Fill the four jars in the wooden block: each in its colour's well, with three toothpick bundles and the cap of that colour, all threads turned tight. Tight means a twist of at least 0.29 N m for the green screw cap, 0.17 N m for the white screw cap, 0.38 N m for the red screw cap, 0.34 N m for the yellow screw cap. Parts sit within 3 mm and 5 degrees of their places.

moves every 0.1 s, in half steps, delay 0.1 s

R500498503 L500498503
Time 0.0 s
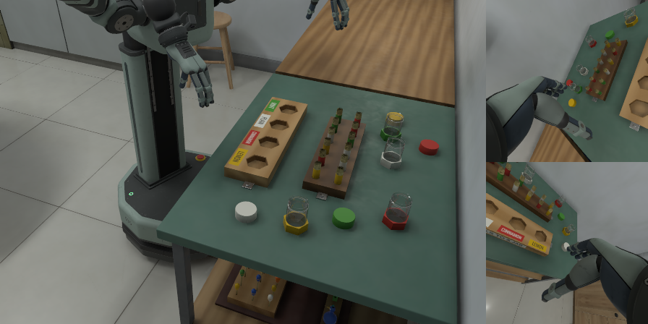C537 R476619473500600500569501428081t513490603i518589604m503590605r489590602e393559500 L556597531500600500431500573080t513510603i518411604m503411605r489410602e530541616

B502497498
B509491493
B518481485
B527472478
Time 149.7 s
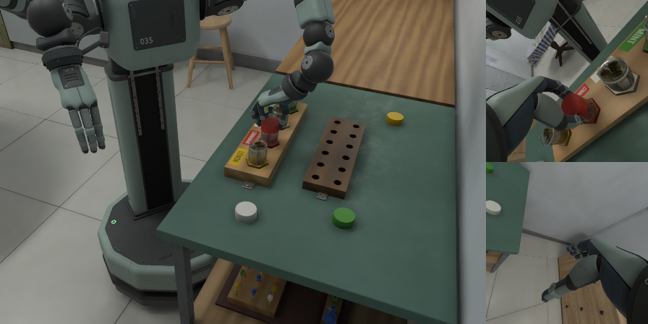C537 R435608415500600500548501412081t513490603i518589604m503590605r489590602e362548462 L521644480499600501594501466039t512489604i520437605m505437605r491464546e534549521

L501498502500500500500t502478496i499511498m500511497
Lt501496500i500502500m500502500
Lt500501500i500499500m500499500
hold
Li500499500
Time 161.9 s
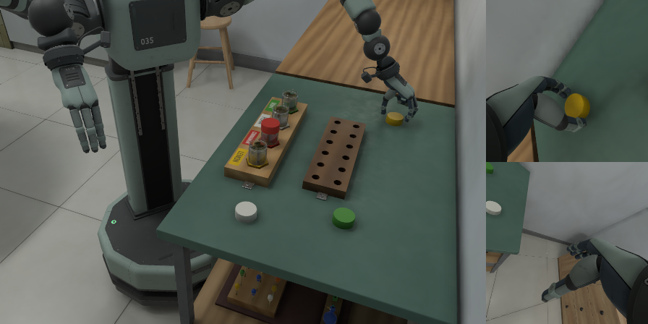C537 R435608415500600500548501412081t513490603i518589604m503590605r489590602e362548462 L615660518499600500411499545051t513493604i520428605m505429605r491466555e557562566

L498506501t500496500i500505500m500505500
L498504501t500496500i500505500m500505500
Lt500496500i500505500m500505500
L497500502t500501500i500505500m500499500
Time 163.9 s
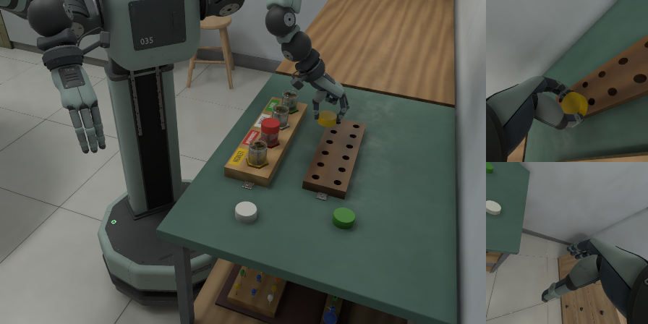C537 R435608415500600501548501412081t513490603i518589604m503590605r489590602e362548462 L552641483500600500400500500039t513487604i520435606m505435605r491464547e526540523

L385472438498474501500e417506434
L390474442498476501500e421512444
L415480456500482500500
L444486472500488500500
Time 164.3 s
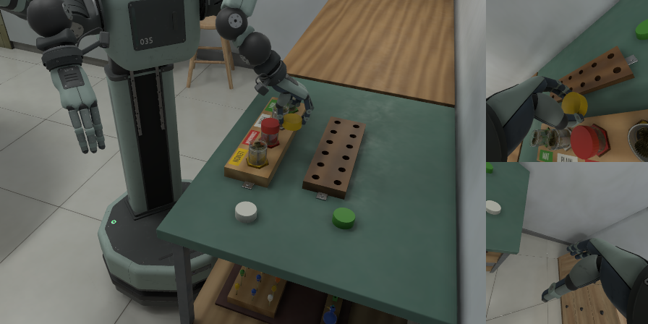C537 R434608414500600501548501412081t513490603i518589604m503590605r489590602e362548462 L528635470501600500402501483039t513487604i520435606m505435605r491464547e509542511

L473494487
L493498498500498503500
hold
hold
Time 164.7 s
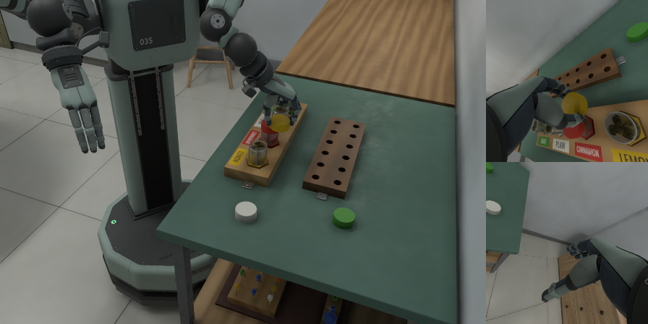C537 R435608415500600501548501412081t513490603i518589604m503590605r489590602e362548462 L526635469500600500402500481039t513487604i520435606m505435605r491464547e507542510

hold
hold
L502500503
L505500504
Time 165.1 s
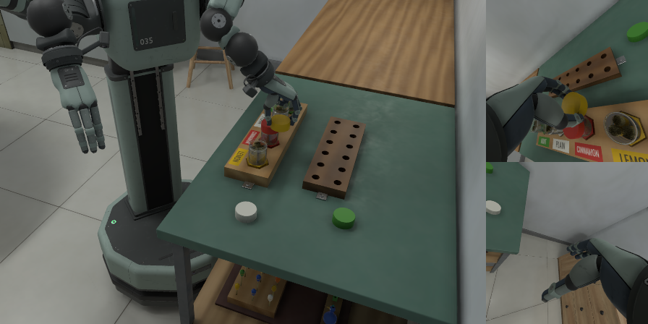C537 R434608415500600501548501412081t513490603i518589604m503590605r489590602e362548462 L526635468500600500402500481039t513487604i520435606m505435605r491464547e507542510

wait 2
L501500504
hold
B501498502
B502493508
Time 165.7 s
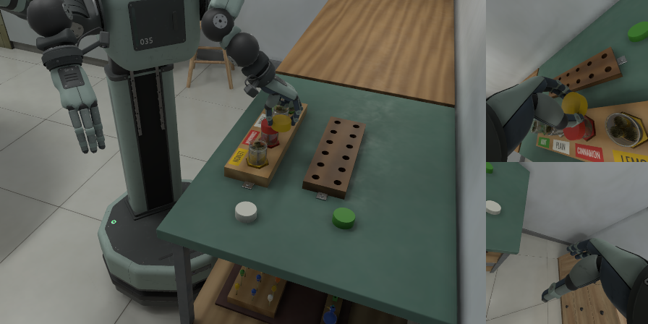C537 R434608415500600501548501412081t513490603i518589604m503590605r489590602e362548462 L527635469500600500402500481039t513487604i520435606m505435605r491464547e507542510

B504484516
B507475525
B510467533
B513460541
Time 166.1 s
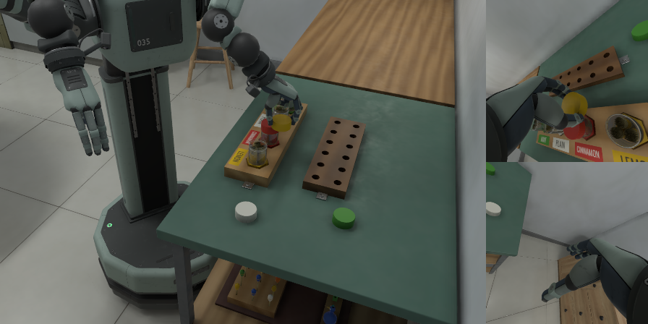C537 R437608410499600500553500415081t513490603i518589604m503590605r489590602e361548450 L526635469500600500403500476039t513487604i520435606m505435605r491464547e503542508

B515454548
B517448553
B519444558
L498498501 B520441561
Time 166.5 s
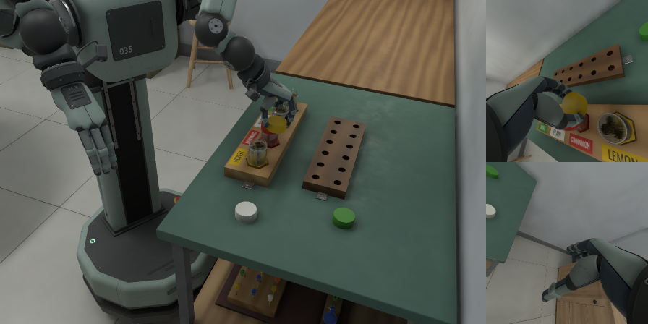C537 R443608396499600500564501424081t513490603i518589604m503590605r489590602e363548424 L523635467500600500408500462039t513487604i520435606m505435605r491464547e494542502

B521439564
B521437565
B522437565
B521438564
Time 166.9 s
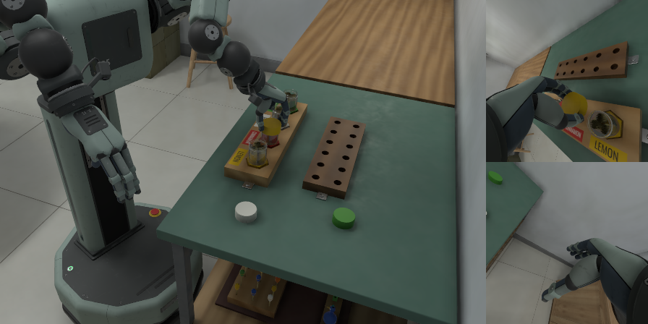C537 R454608379499600500578501437081t513490603i518589604m503590605r489590602e370548392 L519635464500600500416500445039t513487604i520435606m505435605r491464547e485542494

B520441561
B519445558
B517449553
B515454547
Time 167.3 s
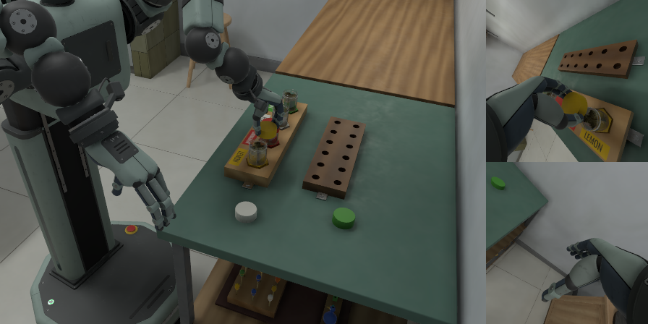C537 R468608366499600500588501452081t513490603i518589604m503590605r489590602e383548364 L517635461500600500427500431039t513487604i520435606m505435605r491464547e478542485

B512461540
B510468533
B507476525
B505484517
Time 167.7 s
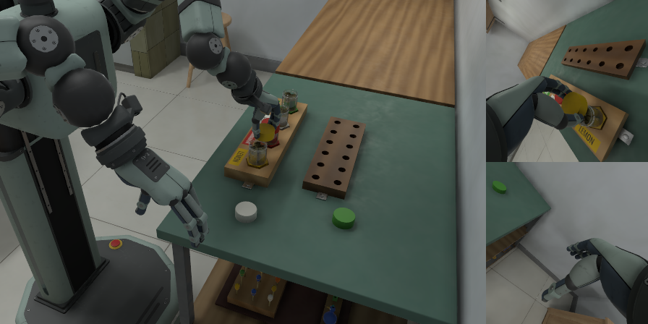C537 R478608358499600500592501462081t513490603i518589604m503590605r489590602e392548349 L516635459500600500436500424039t513487604i520435606m505435605r491464547e474542479

B502493508
hold
hold
hold
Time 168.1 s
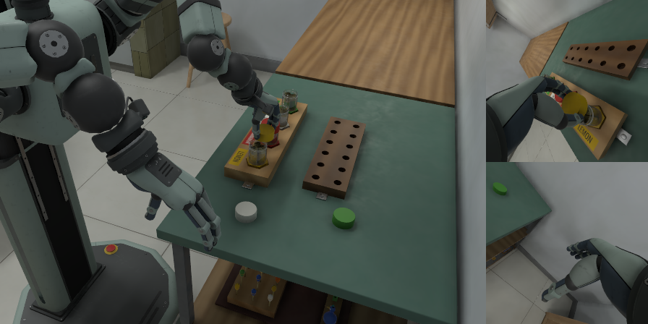C537 R480608358499600500593501464081t513490603i518589604m503590605r489590602e393548347 L515635459500600500437500422039t513487604i520435606m505435605r491464547e474542478

hold
hold
hold
hold
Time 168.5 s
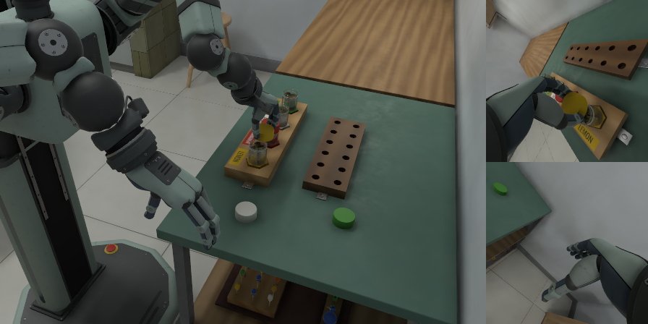C537 R480608358499600500593501464081t513490603i518589604m503590605r489590602e393548347 L515635458500600500437500422039t513487604i520435606m505435605r491464547e474542478

hold
L492506503500514500500t504466489r500499500
L488512501500530500500
L486514501500536500500
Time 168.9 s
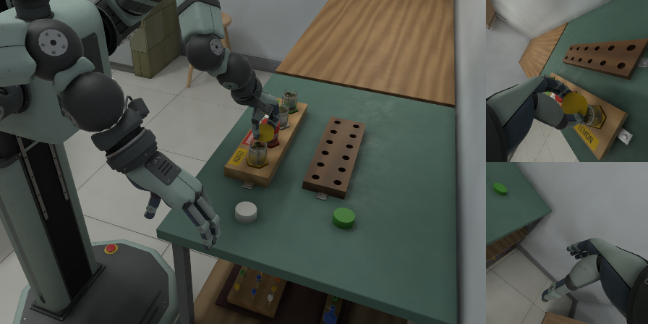C537 R480608358499600500593501464081t513490603i518589604m503590605r489590602e393548347 L515636459500600500432500427039t513487605i520435606m505435605r491464547e474541479

L487512502499534498500
L491508504499522498500
hold
hold
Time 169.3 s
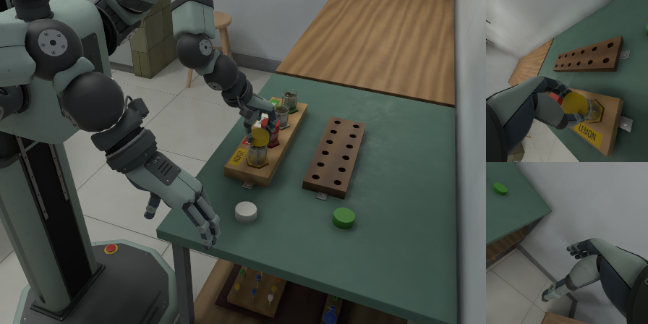C537 R480608358499600500593501464081t513490603i518589604m503590605r489590602e393548347 L512638459500600500419500442039t514487605i520435606m505435605r491464547e474540481

hold
L498502501500494500500
L500504503500484497500
L500508503500472497500
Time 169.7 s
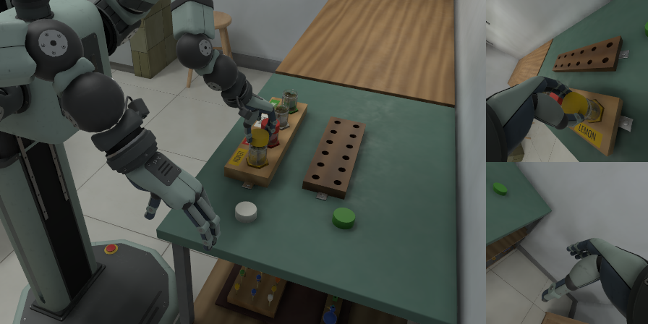C537 R480608358499600500593501464081t513490603i518589604m503590605r489590602e393548347 L513638458500600500421500439039t514487605i520435606m505435605r491464547e474541480

L497508502502462499500
L498506501500452500500
L498504501500444500500e496524461
L498504501500442500500
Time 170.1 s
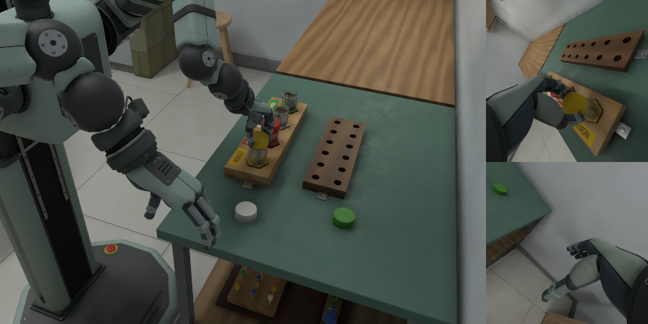C537 R480608358499600500593501464081t513490603i518589604m503590605r489590602e393548347 L513640458501600501442501418039t514487605i520435606m505435605r491464547e474546473

L498504501500444500500
L497508502500450500500e499528468
L500508503500460500500e495522469
L498508501500478500500
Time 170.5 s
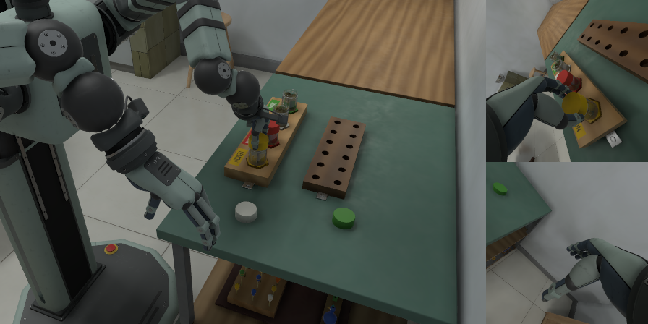C537 R480608358499600500593501464081t513490603i518589604m503590605r489590602e393548347 L512642458501600502478502403039t514487605i520435606m505435605r491464547e474551467

L498508504500498500500
L499508506500532500500
L501504504500566500500e496472525
L501504504498594501500
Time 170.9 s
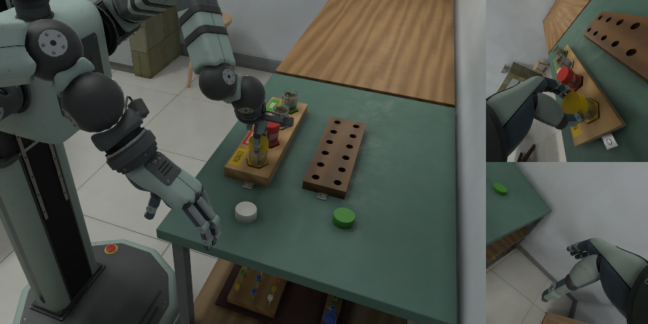C537 R480608358499600500593501464081t513490603i518589604m503590605r489590602e393548347 L513643458501600502469502405039t514487605i520435605m505435605r491464547e473549469

L501504504498608501500
L501504504500614500500t501466489
L501504504500614500500e493460558
L502504503498610501500
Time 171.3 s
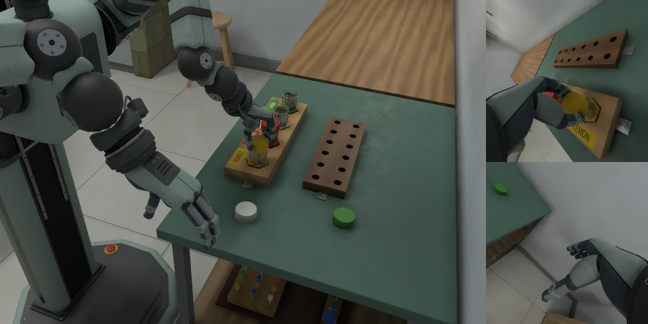C537 R480608358499600500593501464081t513490603i518589604m503590605r489590602e393548347 L513643459501600501412501452039t514487605i520435605m505436605r491464547e471539479

L500504503498608501500
L500504503497606500500e517484597
L500506503497602500500e507486580
L501504502499598498500e508498571
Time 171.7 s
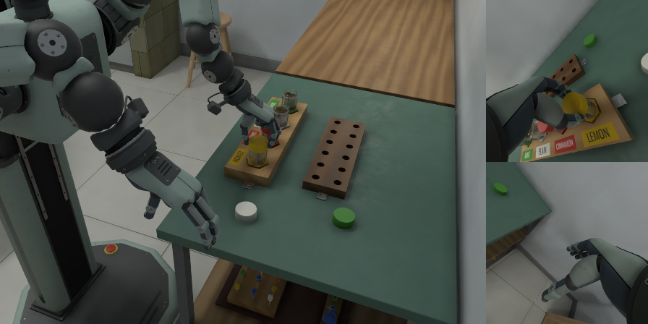C537 R480608358499600500593501464081t513490603i518589604m503590605r489590602e394548347 L513643459500600499404500526039t514487605i520435605m505436605r491464547e473534498

L501504502499596498500
L501504502498598501500
L501504502498604501500
L500504500497610500500
